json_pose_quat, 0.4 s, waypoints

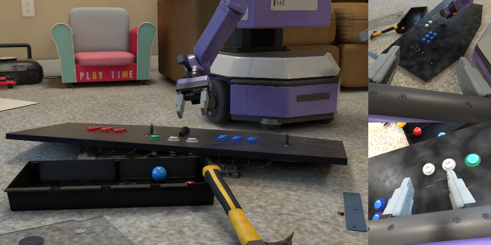R 342 -499 131, 74 -44 -51, -59 -79 -17, 56. L 429 64 340, -7 -94 -32, -93 18 -33, 94. Camera 1527 -1069 389, -89 41 -22, 42 91 -1
{"right": {"position": [0.342, -0.499, 0.131], "rotation": [0.085, 0.811, -0.311, 0.488], "gripper": 0.056}, "left": {"position": [0.429, 0.064, 0.340], "rotation": [0.350, 0.439, -0.685, 0.465], "gripper": 0.094}}

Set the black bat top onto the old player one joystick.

{"right": {"position": [0.275, -0.480, 0.110], "rotation": [0.157, 0.835, -0.323, 0.417]}, "left": {"rotation": [0.350, 0.439, -0.684, 0.465]}}
